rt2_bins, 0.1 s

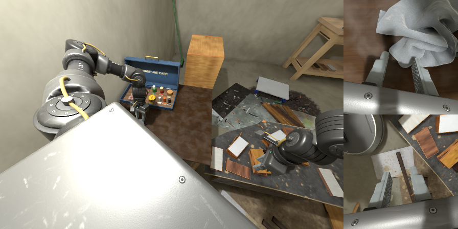R 424 -149 215, 0 0 -100, 100 -1 0, 31. L 281 493 67, -27 -7 -96, -25 97 0, 40. Head 42 55. Camera 104 48 719, 43 38 -82, 67 -74 0

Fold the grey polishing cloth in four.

0 128 128 128 128 128 128 183 126 128 124 129 127 128 163 128 128
